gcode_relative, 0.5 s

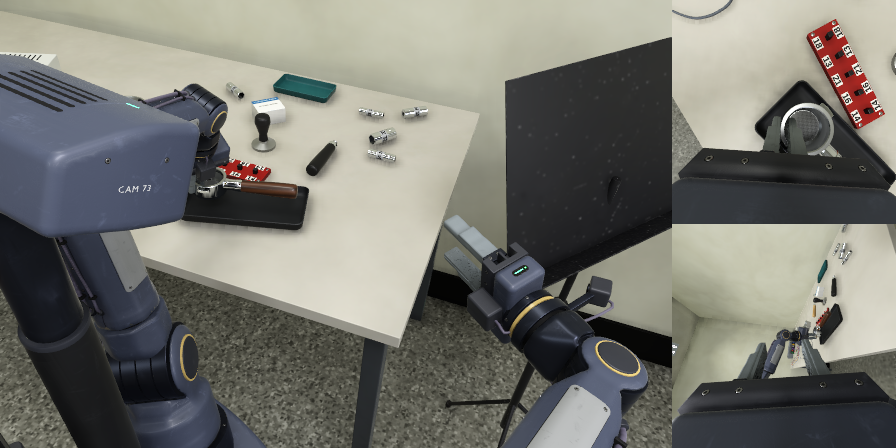R 406 -24 292, 9 100 0, 21 -2 -98, 50. L 280 534 65, -1 36 -93, 100 3 0, 9. Base. Camera -17 -348 761, 45 60 -66, 83 -56 4

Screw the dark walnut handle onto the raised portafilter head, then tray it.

T2 G91 G1 X-0.4 Y0.9 Z-5.3 A0.3 B-0.2 C0.5 S0.0
